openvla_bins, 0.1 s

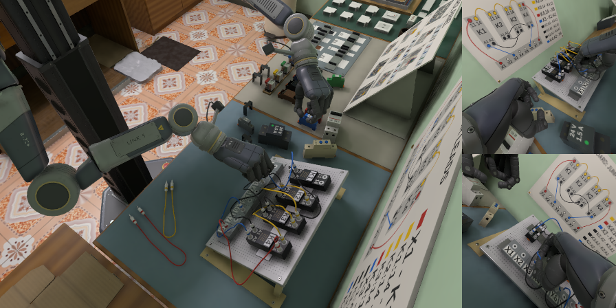R 74 59 767, 41 73 55, 83 -4 -56, 0, tips 18 39 104, 20 50 106, 7 45 63, -10 43 56, -22 42 51. L 195 -87 821, -5 86 51, -37 -49 79, 9, tips 18 -30 107, 18 -64 108, 6 -44 74, -10 -40 66, -21 -39 60. Base. Camera 734, -5 -59 -80

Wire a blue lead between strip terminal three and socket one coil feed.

128 130 129 128 128 128 0 128 128 128 128 128 128 128 128 128 128 128 128 128 128 128 128 128 128 128 128 128 24 128 128 128 128 128 128 128 128 128 128 128 128 128 128 128 128 128 128
